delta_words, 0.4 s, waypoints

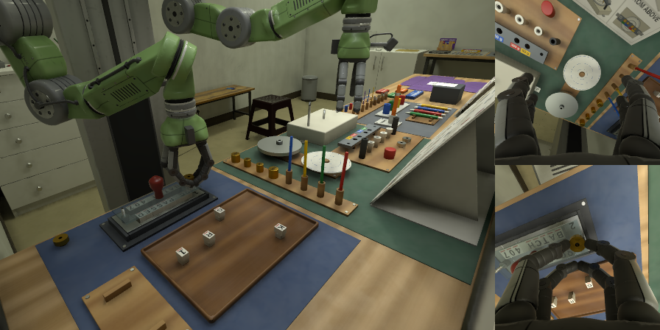R -136 310 548, 0 100 0, 89 0 46, 19, tips 18 -17 147, 18 18 146, -18 6 142, -18 -6 143. L 241 177 697, 0 100 0, -26 0 -97, 126, tips 18 74 147, 18 -74 147, -18 -74 147, -18 74 147. Base. Camera 1172, -1 45 89, 100 3 0

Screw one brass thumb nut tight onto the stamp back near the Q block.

R left 16 cw 55 close 15t500515494i500479491m500492496r500509496 L right 0 tipaway 0 B500500500
